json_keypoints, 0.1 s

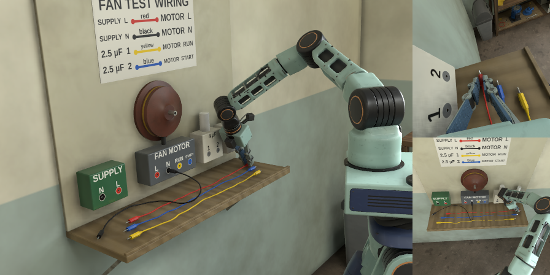R 457 -435 25, -14 -54 -83, -92 39 -9, 12. Camera 96 1273 588, 28 -92 -26, -96 -28 -5
{"arm": {"points": [474.6, -370.2, 124.1, 471.8, -441.4, 26.2, 442.9, -429.2, 23.2]}}

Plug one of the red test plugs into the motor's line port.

{"arm": {"points": [474.8, -367.4, 130.1, 468.6, -436.5, 31.7, 450.1, -429.2, 29.8]}}
